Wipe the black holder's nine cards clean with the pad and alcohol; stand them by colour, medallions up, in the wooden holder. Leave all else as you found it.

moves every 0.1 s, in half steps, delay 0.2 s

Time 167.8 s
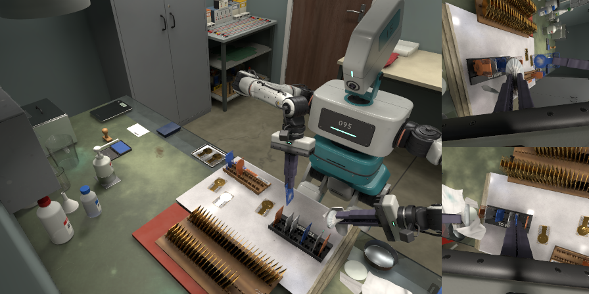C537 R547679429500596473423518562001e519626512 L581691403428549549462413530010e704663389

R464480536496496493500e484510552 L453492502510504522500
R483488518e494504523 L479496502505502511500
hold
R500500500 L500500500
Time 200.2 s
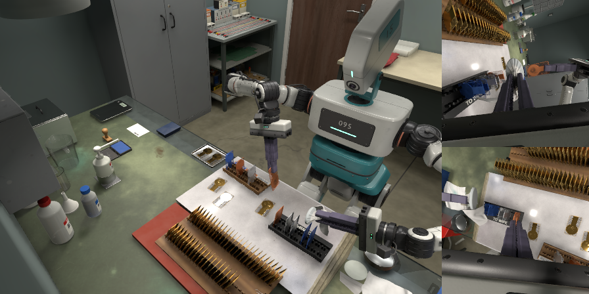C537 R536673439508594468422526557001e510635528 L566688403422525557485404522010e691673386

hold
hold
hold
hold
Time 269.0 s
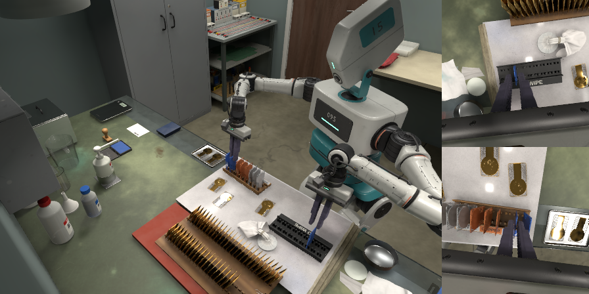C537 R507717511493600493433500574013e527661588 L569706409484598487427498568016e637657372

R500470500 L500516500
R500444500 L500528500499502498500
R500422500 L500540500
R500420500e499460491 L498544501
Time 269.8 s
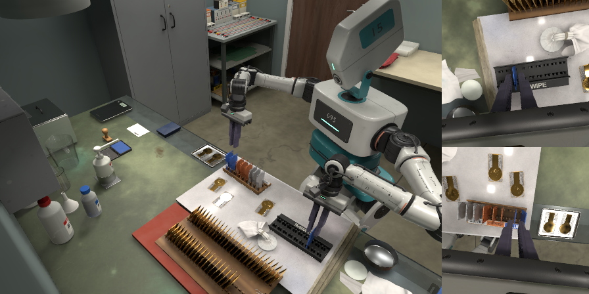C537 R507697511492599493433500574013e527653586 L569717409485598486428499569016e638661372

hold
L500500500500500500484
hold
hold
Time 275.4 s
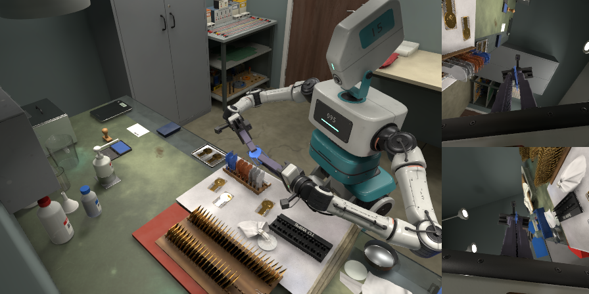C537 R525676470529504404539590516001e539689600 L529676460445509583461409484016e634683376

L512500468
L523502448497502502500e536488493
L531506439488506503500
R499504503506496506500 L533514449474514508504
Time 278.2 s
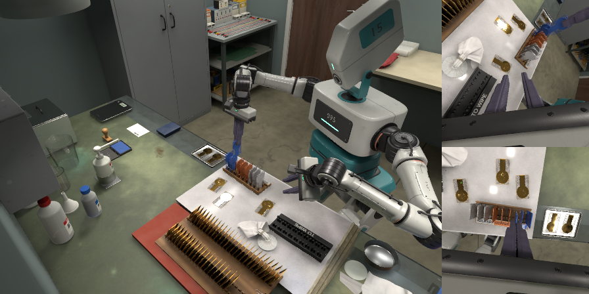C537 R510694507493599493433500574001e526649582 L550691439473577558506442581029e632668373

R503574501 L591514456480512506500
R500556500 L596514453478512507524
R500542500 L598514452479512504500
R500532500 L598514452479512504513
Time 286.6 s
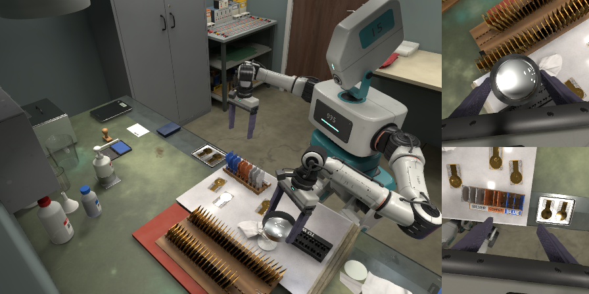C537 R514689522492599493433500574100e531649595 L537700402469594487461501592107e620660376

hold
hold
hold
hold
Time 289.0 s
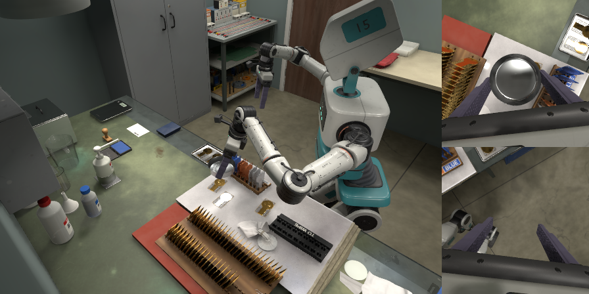C537 R545689590489599499490500599100e599650639 L492700480467594508524500597107e546660408

B500500466
R499500498 L501498497 B500500477
L501498497500498500500 B500500488
R499500498 L501500497
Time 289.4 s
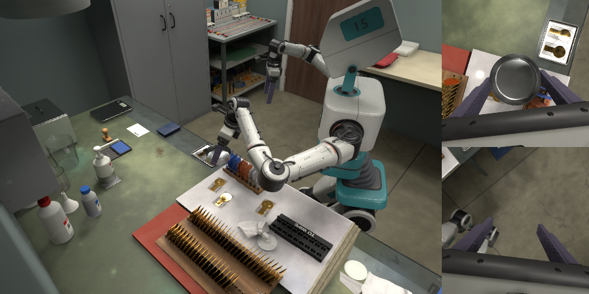C537 R555689601489599500502500600100e617650643 L490700498468594512536500593107e533660421

hold
hold
L500498500
hold
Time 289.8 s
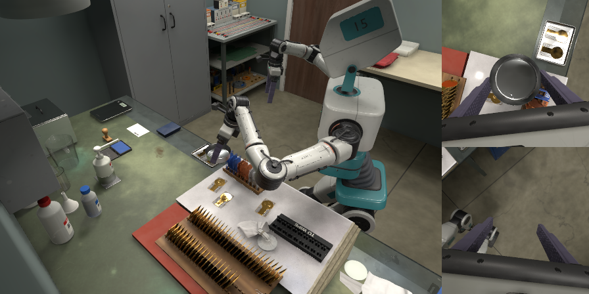C537 R556689601489599500503500600100e620650643 L489700499468594512536500593107e531660423

hold
hold
hold
hold
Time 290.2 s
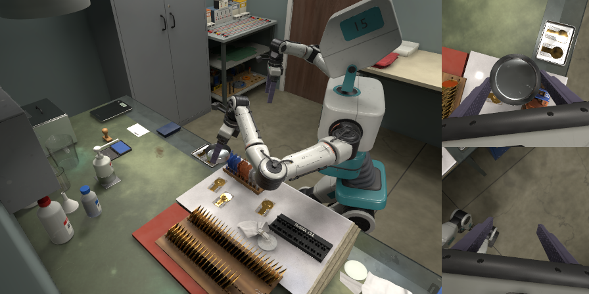C537 R556689601489599500503500600100e619649643 L489700499468594512536500593107e531660423

hold
hold
hold
hold
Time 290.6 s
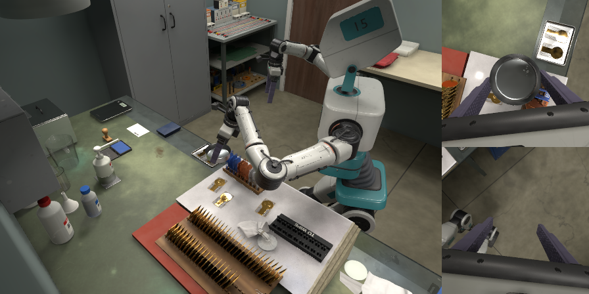C537 R556689601489599500503500600100e620649643 L489700499468594512536500593107e531660423

hold
hold
hold
hold
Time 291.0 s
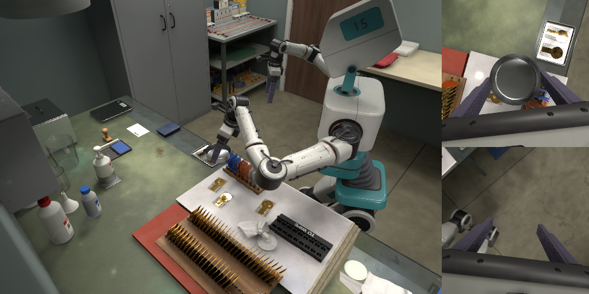C537 R556689601489599500503500600100e620649643 L489700499468594512536500593107e531660423

hold
hold
hold
hold
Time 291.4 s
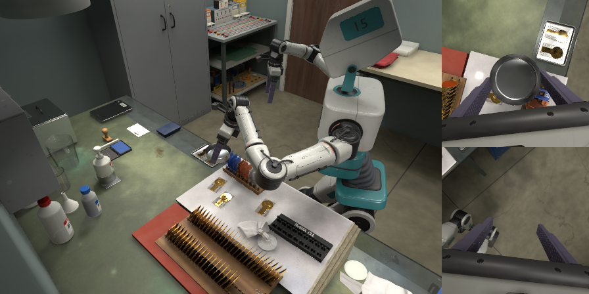C537 R556689601489599500503500600100e620649643 L489700499468594512536500593107e531660423

hold
hold
L492500503500496500500
L482502505500494500500
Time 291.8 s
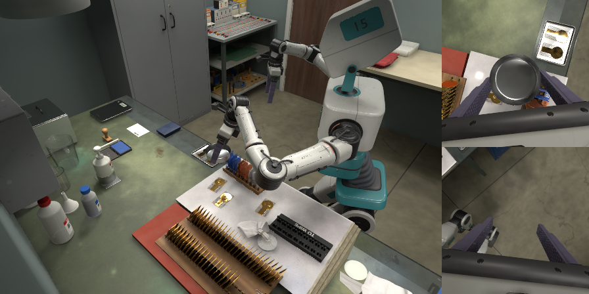C537 R556689601489599500503500600100e620649643 L489700499468594512536500593107e531660423

L469506511500488500500
L457508514500484500500
L443510519500478500500
L432512521501474502500
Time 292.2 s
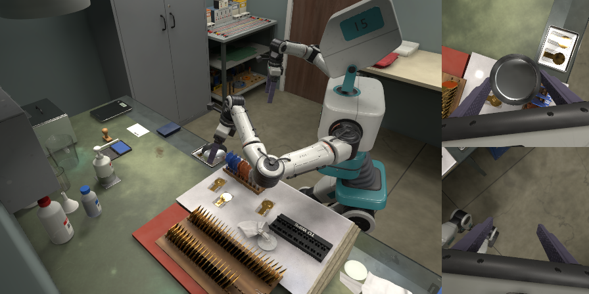C537 R556689601489599500503500600100e620649643 L484701501468594510530500595107e530660426

L427520524499474503500
L429528523499474503500
L432538521501476502500
L437544520501480502500
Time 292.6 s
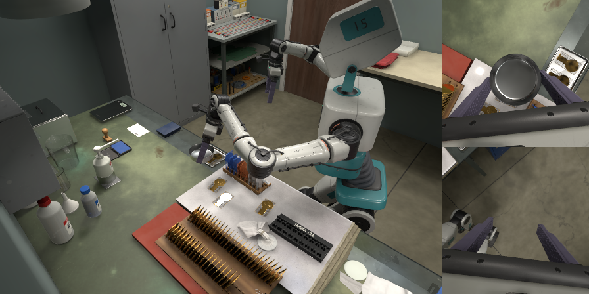C537 R556689601489599500503500600100e619649643 L470704506467594503511501599107e526661437

L441552520501482502500e494512552
L446560519499482503500e497512553
L451560516499484503500
L458558513501488502500
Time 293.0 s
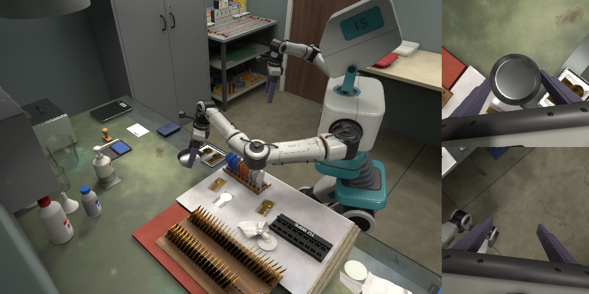C537 R556689601489599500503500600100e619649643 L456715510467594498495500600107e523663450

L469556511501492502500
L478554507501494502500
L488546503501496502500
L494540502
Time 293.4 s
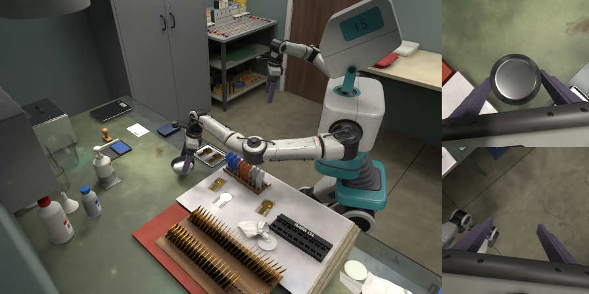C537 R556689601489599500503500600100e619650643 L448728513467594495487500599107e523668462

L498532501
L501524502
L501516502
L500510500
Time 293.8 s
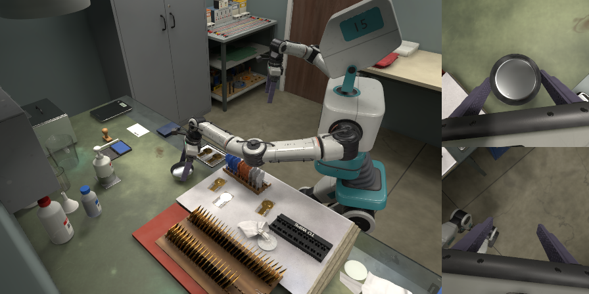C537 R556689601489599500503500600100e619650643 L447737513466594495485500599107e524672464

L500506500
hold
hold
hold
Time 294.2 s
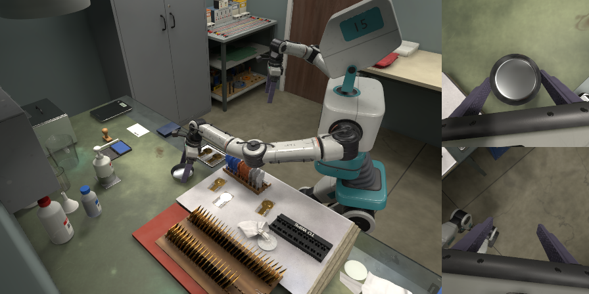C537 R556689601489599500503500600100e619650643 L447739513466594495486500599107e524673464

hold
hold
hold
hold
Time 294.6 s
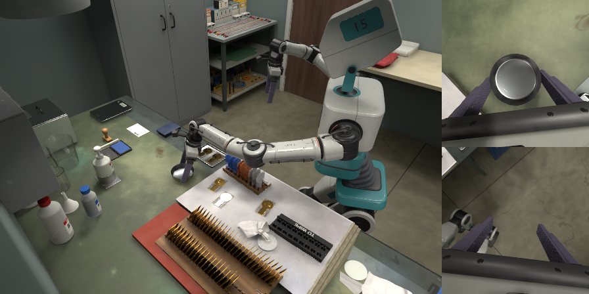C537 R556689601489599500503500600100e619650643 L447739513466594495486500599107e524673464

hold
L500502500
hold
L500506500500500500521
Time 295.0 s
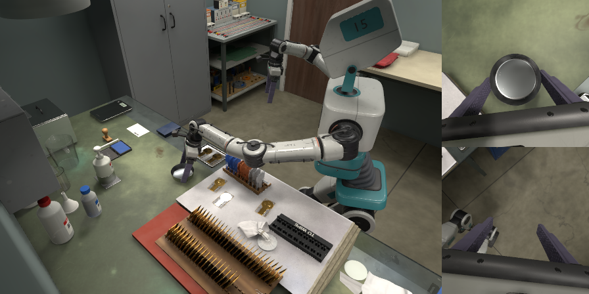C537 R556689601489599500503500600100e619650643 L447739513466594495486500599107e524673464

hold
hold
hold
hold
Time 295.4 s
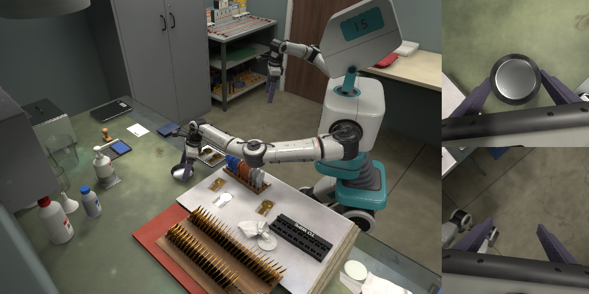C537 R556689601489599500503500600100e619650643 L447739513466594495486500599107e524673465

hold
L500496500
L500484500
L502468499
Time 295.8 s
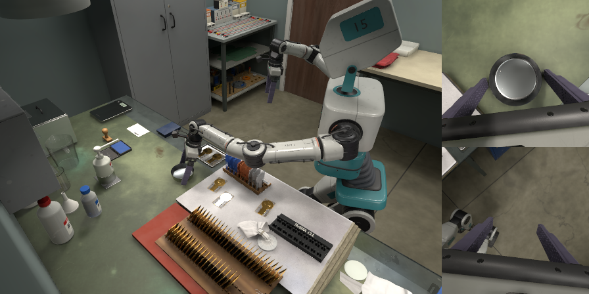C537 R556689601489599500503500600100e619650643 L447739513466594495486500599128e524674465

L506450501
L507436503
L513424501e495460489
L518418502
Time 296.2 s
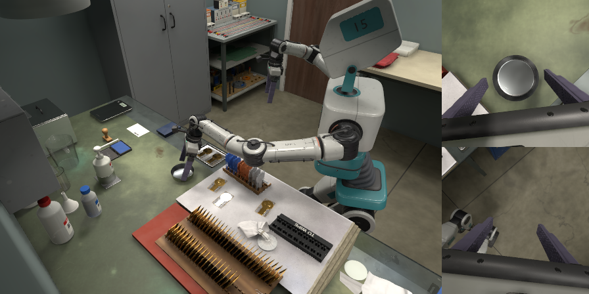C537 R556689601489599500503500600100e619650643 L448731513466594495486500599128e524671463

L524412503
L528410503
L528406503
L527410504
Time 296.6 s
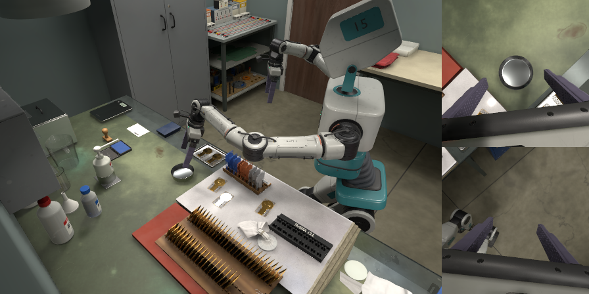C537 R556689601489599500503500600100e619650643 L452712514466594495486500599128e523663461

L522428504
L517450503e502468503
L508474502
hold
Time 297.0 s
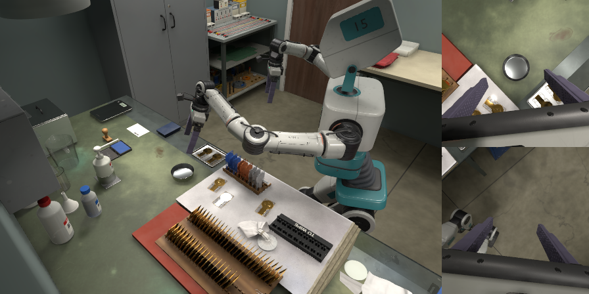C537 R556689601489599500503500600100e619650643 L457695514466594495486500599128e523655460

hold
hold
L500500500
hold
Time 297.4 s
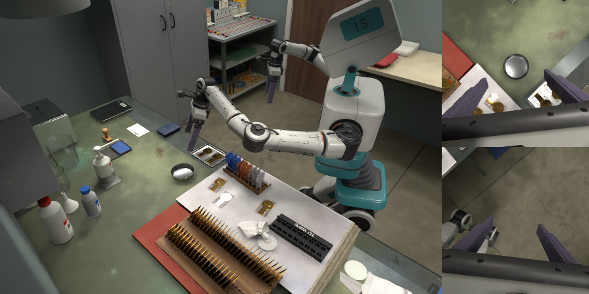C537 R556689601489599500503500600100e619650643 L458693515466594495486500599128e523652460

hold
hold
hold
hold
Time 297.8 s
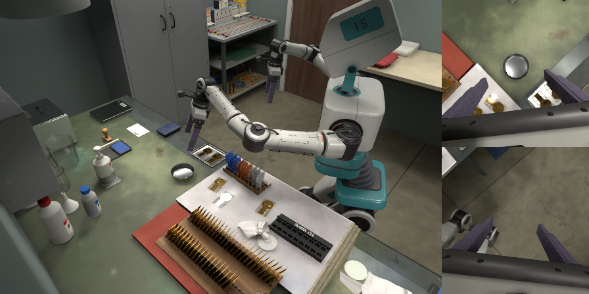C537 R556689601489599500503500600100e619650643 L458693515466594495486500599128e523652460

hold
hold
hold
hold
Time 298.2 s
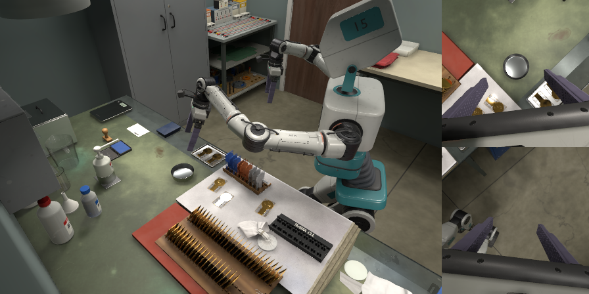C537 R556689601489599500503500600100e619650643 L458693515466594495486500599128e523652460

hold
hold
hold
hold
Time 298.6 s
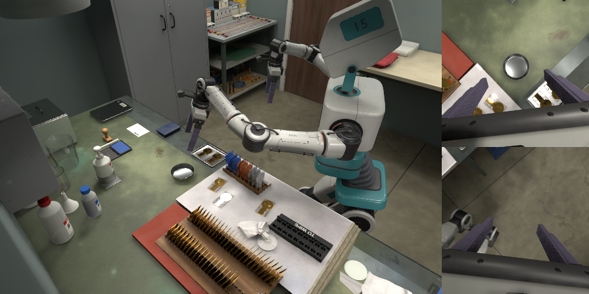C537 R556689601489599500503500600100e619650643 L458693515466594495486500599128e523652460

done
